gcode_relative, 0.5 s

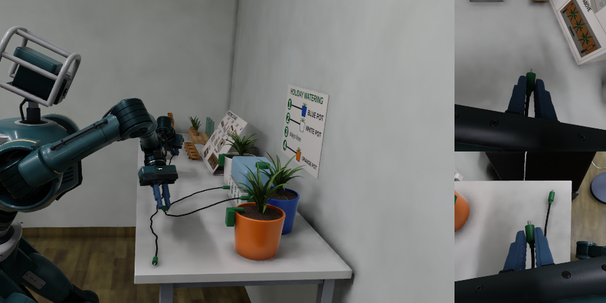R 416 -111 122, 19 -64 -75, -96 -28 0, 14. L 505 556 121, 31 64 -70, 91 -42 2, 13. Base. Camera 318 -1343 584, 22 95 -23, 98 -20 8

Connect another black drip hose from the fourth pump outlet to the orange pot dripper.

T1 G91 G1 X0.1 Y-0.3 Z68.0 A0.0 B0.0 C0.0 S0.4
T2 G91 G1 X-0.7 Y-0.5 Z68.0 A0.0 B0.0 C-0.6 S0.0
